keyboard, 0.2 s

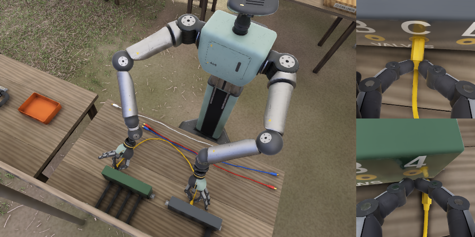R -256 1247 411, -43 71 -55, -87 -17 47, 0, tips 0 -10 145, 23 102 129, 0 5 147, -23 102 130. L 154 1251 249, -12 79 -60, -91 16 38, 1, tips 0 11 143, 23 -79 144, 0 -8 146, -23 -79 145. Base. Camera 2148, 5 86 50, 100 -6 0

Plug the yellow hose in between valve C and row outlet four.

R> thumb 0 8 -4 index 0 -3 2 middle 0 -15 -8 ring 0 -1 1 L> x1
